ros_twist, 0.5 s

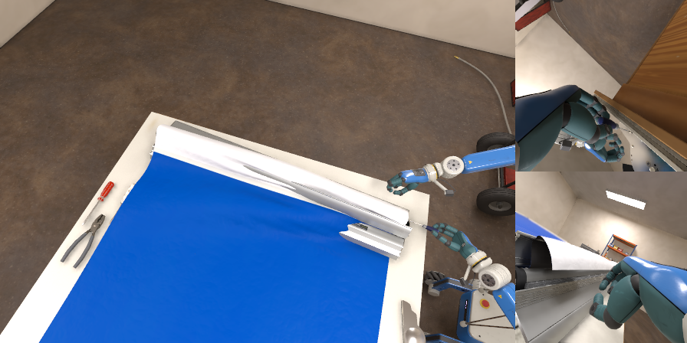R 826 -47 67, 39 44 -81, 79 28 54, 2, tips 18 34 106, 18 60 108, 7 43 74. L 631 7 20, 100 -7 1, 6 95 30, 8, tips 16 -36 124, 24 -60 125, 7 -57 125. Base. Camera 1073 708 1161, 19 -49 -85, -91 -41 4

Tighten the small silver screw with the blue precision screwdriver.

right_twist: {linear: {x: 0.000, y: 0.001, z: 0.000}, angular: {x: 0.00, y: 0.00, z: 0.00}}
right_gripper: {position: 0.002}
right_thumb: {thumb_x: 0.000, thumb_y: 0.000, thumb_z: 0.000}
right_index: {index_x: 0.000, index_y: 0.000, index_z: 0.000}
right_middle: {middle_x: 0.000, middle_y: 0.000, middle_z: 0.000}
left_twist: {linear: {x: 0.001, y: -0.005, z: 0.005}, angular: {x: 1.53, y: 0.02, z: -0.12}}
left_gripper: {position: 0.000}
left_thumb: {thumb_x: 0.000, thumb_y: 0.000, thumb_z: 0.000}
left_index: {index_x: 0.000, index_y: 0.000, index_z: 0.000}
left_middle: {middle_x: 0.000, middle_y: 0.000, middle_z: 0.000}
cmd_vel: {linear: {x: 0.000, y: 0.000}, angular: {z: 0.000}}
